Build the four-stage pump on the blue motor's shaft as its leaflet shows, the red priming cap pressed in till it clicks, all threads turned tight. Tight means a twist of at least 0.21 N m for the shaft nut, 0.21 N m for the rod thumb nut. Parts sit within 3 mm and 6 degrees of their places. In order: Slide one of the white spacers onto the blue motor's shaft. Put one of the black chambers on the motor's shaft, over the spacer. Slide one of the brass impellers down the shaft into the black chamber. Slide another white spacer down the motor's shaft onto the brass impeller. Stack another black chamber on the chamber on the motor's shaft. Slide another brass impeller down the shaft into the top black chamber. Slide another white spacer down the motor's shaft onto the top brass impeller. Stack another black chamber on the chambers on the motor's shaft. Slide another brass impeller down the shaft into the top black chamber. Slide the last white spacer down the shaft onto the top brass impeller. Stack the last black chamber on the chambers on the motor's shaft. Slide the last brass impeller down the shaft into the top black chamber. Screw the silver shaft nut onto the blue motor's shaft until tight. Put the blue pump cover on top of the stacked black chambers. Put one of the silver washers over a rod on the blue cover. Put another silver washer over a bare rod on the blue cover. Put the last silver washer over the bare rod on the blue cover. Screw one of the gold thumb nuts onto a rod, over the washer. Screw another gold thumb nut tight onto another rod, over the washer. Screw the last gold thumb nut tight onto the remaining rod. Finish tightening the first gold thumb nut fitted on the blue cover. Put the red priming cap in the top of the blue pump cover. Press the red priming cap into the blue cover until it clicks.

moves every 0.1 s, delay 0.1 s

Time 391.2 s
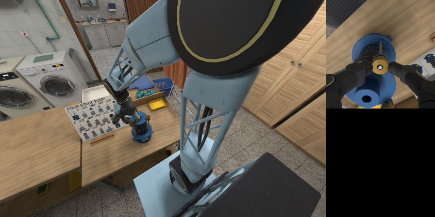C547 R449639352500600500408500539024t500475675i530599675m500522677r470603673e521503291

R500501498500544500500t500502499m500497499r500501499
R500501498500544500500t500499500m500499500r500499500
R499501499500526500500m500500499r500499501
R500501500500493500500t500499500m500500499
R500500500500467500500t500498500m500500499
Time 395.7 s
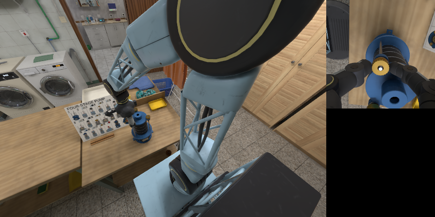C547 R449639352500600500451500587027t500474676i530600674m500524678r470595676e521503291

Rt500496500m500502500
hold
R501500500500497500500t500498500
R500500501500483500500t500499500
R500500501500467500500
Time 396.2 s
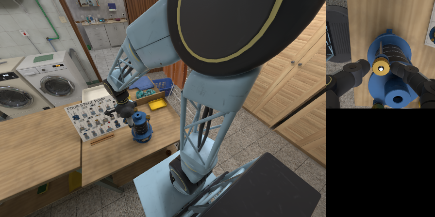C547 R449639352500600500454500589033t500470676i530600674m500526678r470595676e521503290

R500500501500457500500i500505498m500501500r500506497
R500500500499455500500i500514491r500517491
R500500500499455500500i500516490r500520489
R499499500500455500500i500512491m500501500r500519488
R500499500500456500500i500512491r500514489
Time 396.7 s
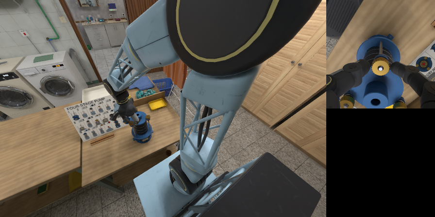C547 R449639352500600500408500540034t500470676i530612667m500527678r470609669e521503291

R500498500500456500500i500508493r500510492
R500499501499456500500
R499498500500455500500i500503497
R500498499500455500500r500501499
R500498499500456500500
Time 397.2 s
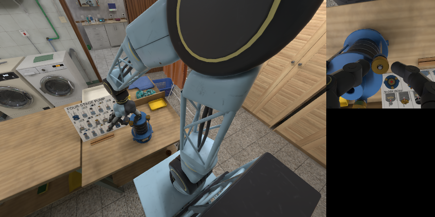C547 R449638352500600500410500456034t500470676i530624658m500528678r470624658e521503290

R500499500499456500500
R500500500499456500500
R500500500500455500500t500502500m500499500
R500501500500456500500t500504500m500495500
R500501500500456500500
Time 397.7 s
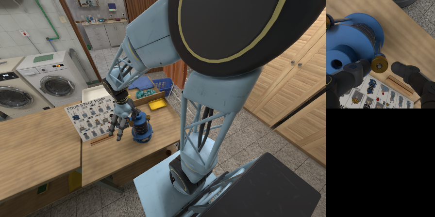C547 R449638352500600500459500409033t500471676i530624657m500528678r470624657e521503290

R500501500499456500500t500505500m500495500
R500501500499455500500t500501500m500499500
R500502500500461500500t500503499i500498502m500495498r500498502
R500502500500490500500t500506497i500494505m500489496r500493506
R500502500500523500500t500509497i500493506m500486495
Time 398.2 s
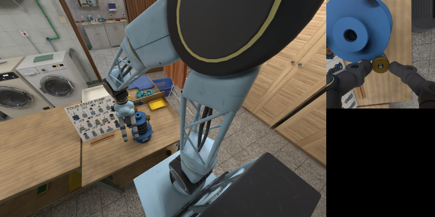C547 R449639352500600500533500406026t500474676i530624657m500524678r470624657e521503291

R501502500500542500500t500507498i500492506m500489497r500492506
R501501500501545500500t500508497i500492506m500488496r500492506
R500501500501545500500i500492506r500492506
R500501500500545500500i500492505r500492505
R501501500500545500500i500492505r500492505
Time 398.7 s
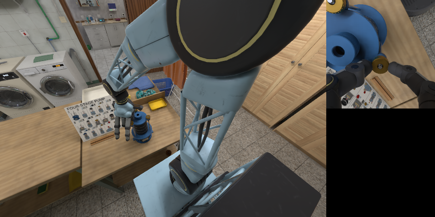C547 R449639352500600501476501403024t500474675i530613666m500522677r470613666e521503291

R501501499500545500500i500492505r500492505
R501501499500545500500t500508498i500492505r500492505
R501501499500545500500i500492505r500492505
R501501499500545500500t500509498i500493504r500494503
R501501499500545500500
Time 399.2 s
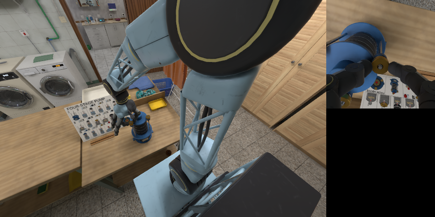C547 R449639352500600500415500448024t500474675i530601674m500522677r470601674e521503291

R501501499500545500500
R500501498500545500500i500499500r500498500
R500501498500544500500
R500501498500544500500i500499500r500498501
R500501498500545500500i500498501
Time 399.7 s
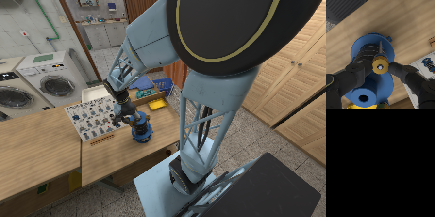C547 R449639352500600500403500523024t500475675i530596676m500522677r470596676e521503291

R500501498500545500500t500504499i500499500m500494499
R500501499500545500500t500499500i500501500m500499500r500500499
R500501499500539500500m500501500r500500499
R500501499500510500500t500499500i500501500
R500500500500478500500t500499500r500501500
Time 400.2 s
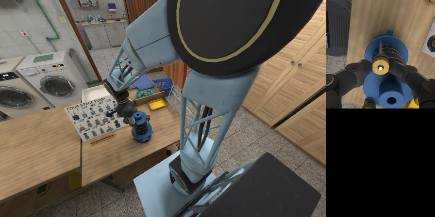C547 R449639352500600500445500584026t500474675i530597676m500524678r470595676e521503291

R499500500500459500500t500498500m500500499
R499500500500455500500t500497500m500501499
R500500500500455500500
R500499500500455500500m500501500
R500499500499455500500i500513492m500502501r500514492
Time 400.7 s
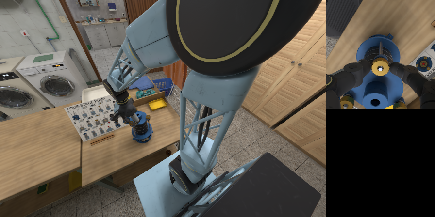C547 R449639352500600500408500540030t500471676i530597676m500525677r470596676e521503291

R499498500499456500500t500499500i500520487r500519489
R499498500500456500500i500520487m500502501r500520488
R500498500500455500500i500516488r500517488
R500499500500455500500
R500499500499456500500i500507495r500507494
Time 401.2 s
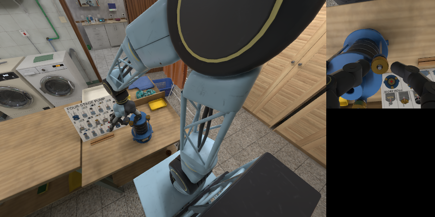C547 R449639352500600500407500464034t500470676i530617663m500527678r470617663e521503291

R500499499499456500500r500504497
R500499499500456500500
R500500500500455501500t500501500m500499500r500501499
R500501501500455500500t500504500m500496500
R500501501499456500500
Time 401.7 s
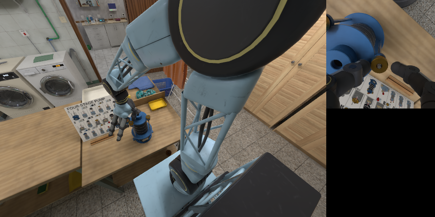C547 R449638352500600500459500409033t500471675i530624657m500527678r470625657e521503290

R500501500500456500500m500496500
R500501500500456500500t500499500m500496500
R500502499500461500500t500501500m500496499r500499501
R500502500500490500500t500505499i500496503m500491497r500494505
R500502500500522500500t500509497i500492506m500487495r500493506
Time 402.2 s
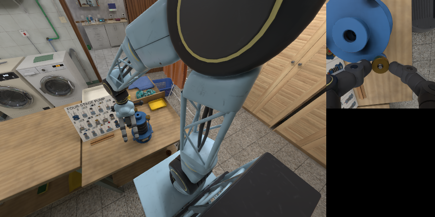C547 R449639352500600500533500406027t500473675i530624657m500523678r470624657e521503291

R500501500500541500500t500509497i500493506r500492506
R500501500500545500500t500510497i500492506m500487496r500492506
R501501500500546500500i500492506r500492506
R501501500500546500500i500492506r500492505
R501501500500545500500i500492505m500488496r500492505
